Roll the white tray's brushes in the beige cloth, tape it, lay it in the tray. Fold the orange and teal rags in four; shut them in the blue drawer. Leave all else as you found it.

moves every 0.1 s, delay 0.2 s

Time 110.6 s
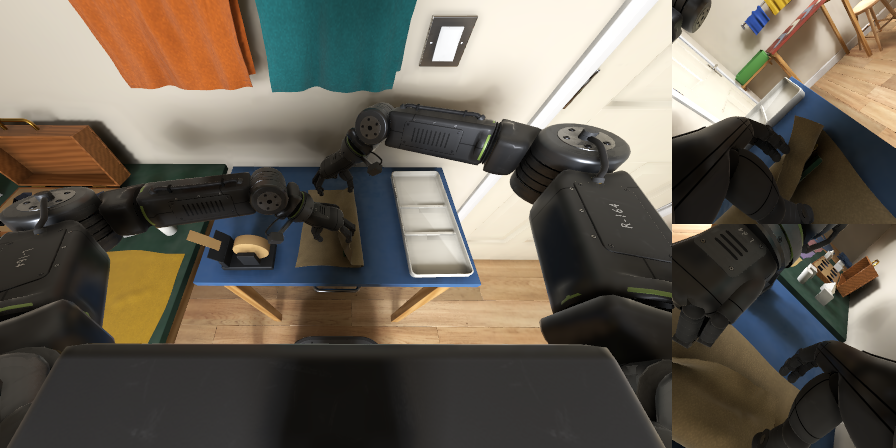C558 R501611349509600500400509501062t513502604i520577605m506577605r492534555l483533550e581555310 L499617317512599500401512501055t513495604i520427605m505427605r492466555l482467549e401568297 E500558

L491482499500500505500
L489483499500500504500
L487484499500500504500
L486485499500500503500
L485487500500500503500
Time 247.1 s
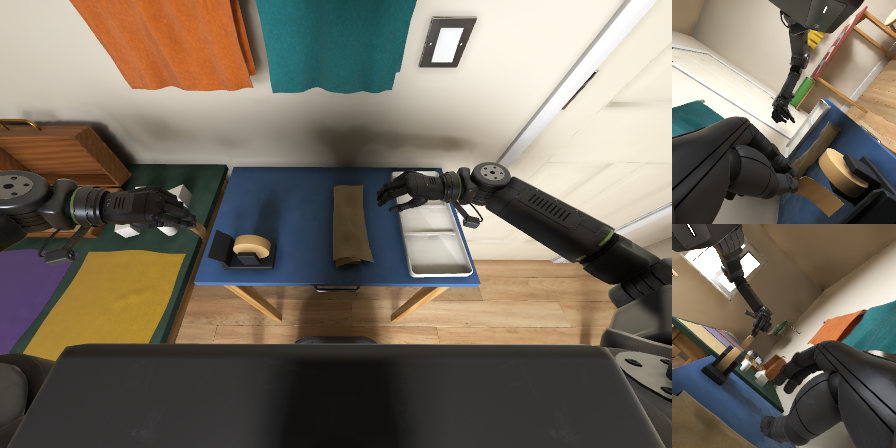C558 R530600328429571501429429501032t513517604i520562605m505562605r492534556l482533550e617577269 L429590310545586525411546501000t510467605i516459605m505460606r491464547l482465543e371546233 E500558

R501471499e500474501 L501471499e500475500
R500472499e499475501 L500472499e500475500
R500473499e499474501 L500474499e500474500
R500473499e499474501 L500473499e500473501
R501474499e499474501 L500474499e500473501
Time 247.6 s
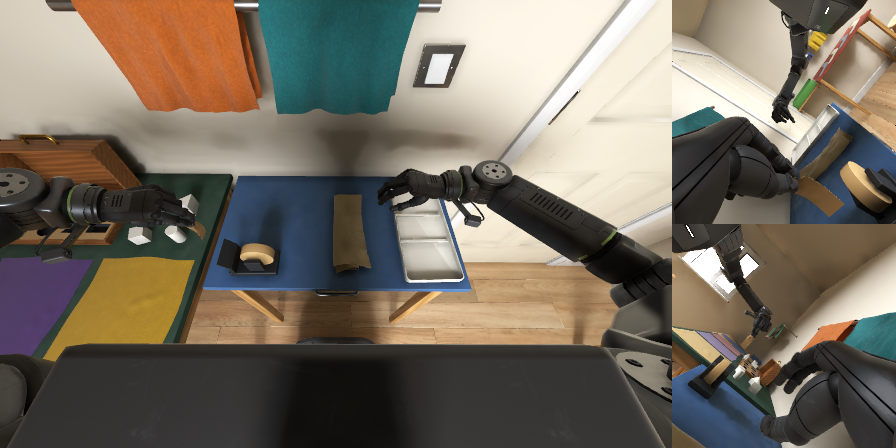C558 R530599328429571501429429501032t513517604i520562605m505562605r492534556l482533550e617577269 L429589310545586525411546501000t510467605i516459605m505460606r491464547l482465543e371546233 E500558

R501475499e499474501 L501475499e500474501
R501480499e498476501 L501479499e500474502
R500487499
L500494499
hold
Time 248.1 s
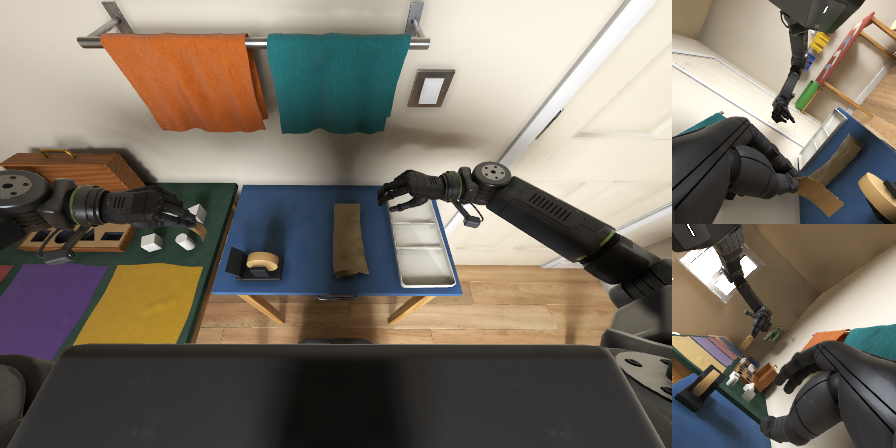C558 R530601328429571501429429501032t513517604i520562605m505562605r492534556l482533550e617577269 L429591310545586525411546501000t510467605i516459605m505460606r491464547l482465543e371546233 E500558

hold
hold
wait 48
R499503499498502498500t500495500i500506500m500506500 L502501500
R497506500496504496500t500489500i500511500m500512500 L504502502
R495510501493507494500t500484500i500516500m500516500 L506503504501500499500
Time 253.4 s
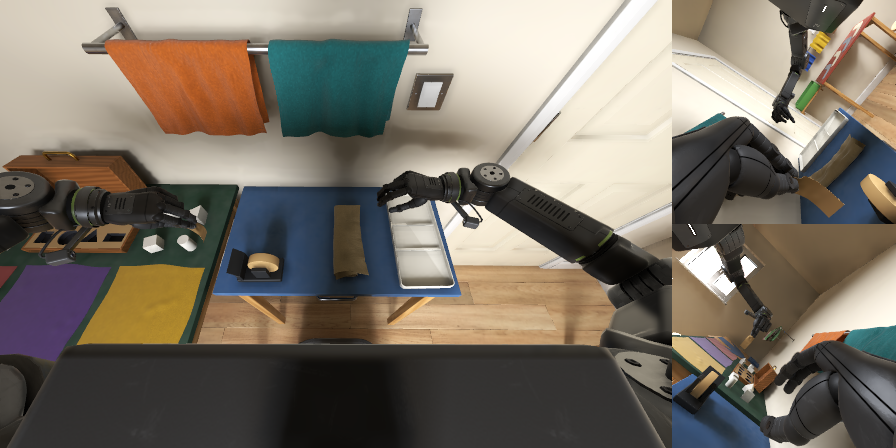C558 R530600328429571501429429501033t513516604i520562605m505562605r492534556l482533550e617577269 L429590310545586525411546501000t510467605i516459605m505460606r491464547l482465543e371546233 E500558

R493512502491509492500t500483500i500517500m500517500 L507504506501500498500
R491515503490511491500t500488500 L508505507500500498500
R490516503490513490500 L509506508500500498500
R490517503490514489500 L510507509500500498500
R490517503490515489500 L510507509500500497500
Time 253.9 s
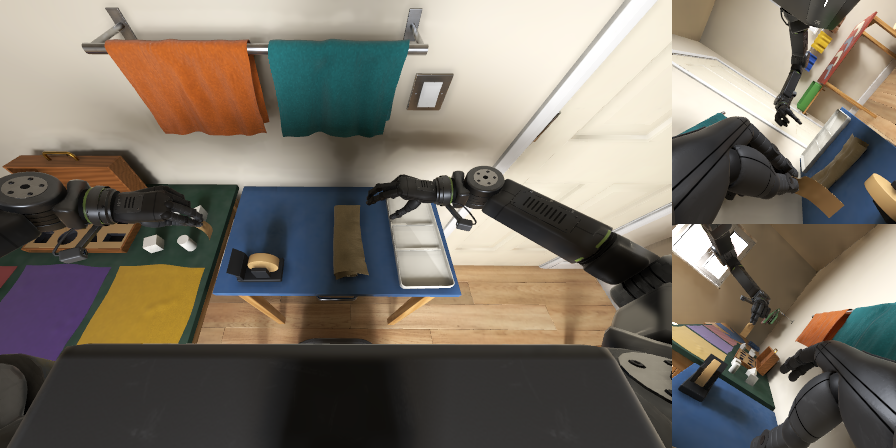C558 R527606329437578500423438518074t513496605i520583605m505583605r492534556l482533550e617575270 L432592313546585525412547501000t510467605i516459605m505460606r491464547l482465543e371547237 E500558

R490516503490515490500 L510507509
R490516503490515490500 L510506509500500497500
R490516502490516490500 L510506509
R490516503491517490500e495474523 L510507509501499497500
R489516502492517491500e493475524 L510507509
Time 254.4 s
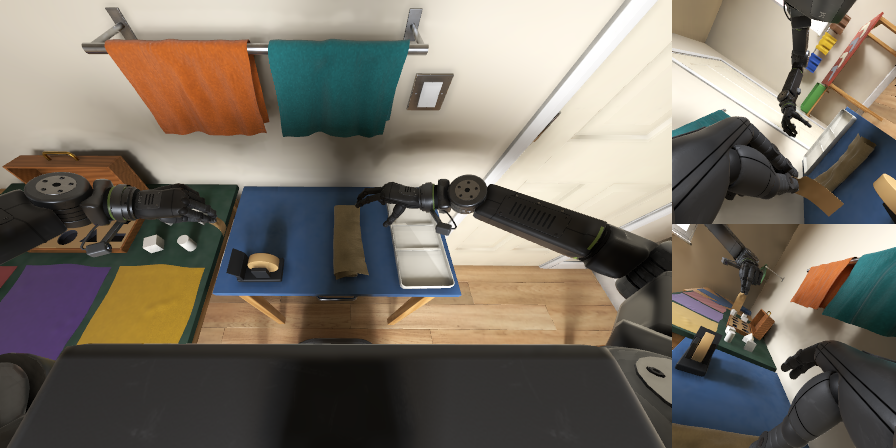C558 R523614331451587500422456543076t513495605i520584605m505584605r492534556l482533550e617570275 L436596317550583525414551502000t510467605i516459605m505460606r491464547l482465543e371549244 E500558

R489515501493517492500e491488519 L510508509500500497500
R489514501493517492500 L510507510500500498500
R490514502494518492500 L510507509500500498500
R490513504495519492500 L509506509501500498500
R491511504496520492500 L508505508501500498500
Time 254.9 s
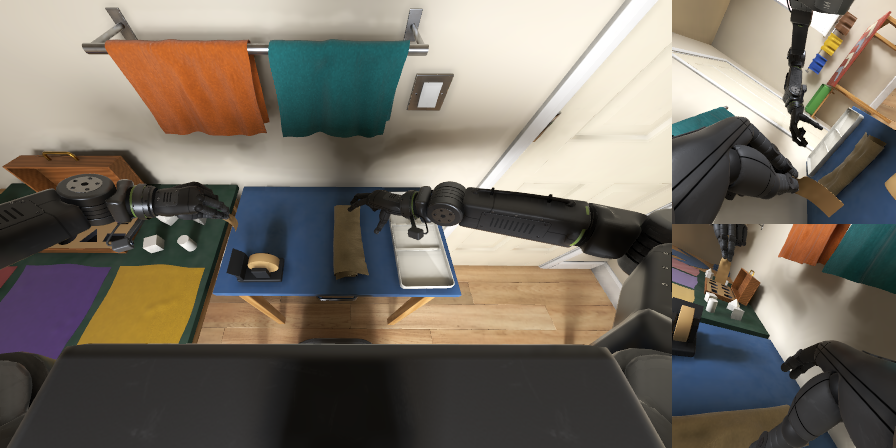C558 R519622332463593499430472566076t513495605i520584605m505584605r492534556l482533550e613568282 L441599322553581525416554501000t510467605i516459605m505460606r491464547l482465543e372550250 E500558

R490510503496520493500 L508505507500500498500
R490509503497520493500 L507505506500500498500
R490509502497520492500 L507505506500500498500
R490508502497520492500 L507505506
R490508502497519492500 L507505506500499498500
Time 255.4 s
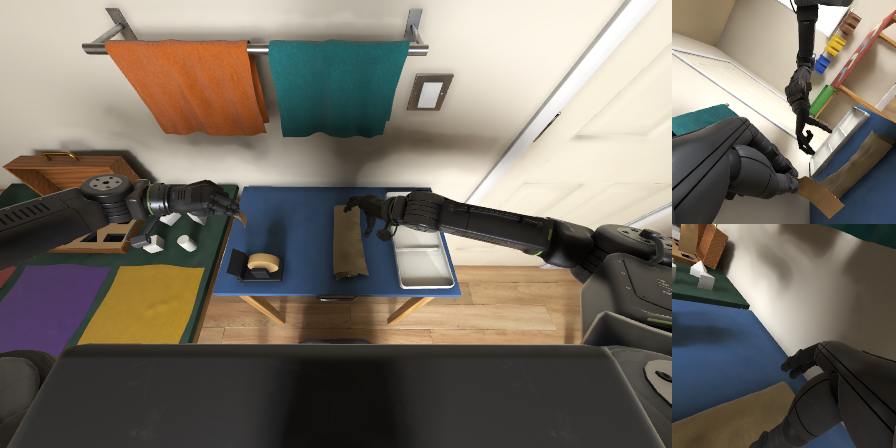C558 R515627334474596502450485585076t513495605i520584605m505584605r492534556l482533550e606580284 L444602325555580525418557502000t510467605i516459605m505460606r491464547l482465543e373553255 E500558

R491508502497519492500e473515515 L507504506
R491508502497519492500e472514516 L507505507500500498500
R491509501497519493500e470514515 L507505507500500498500
R490509501497519493500e468511516 L508506508501500498500
R488511500497519493500e467491528 L509507509501500498500
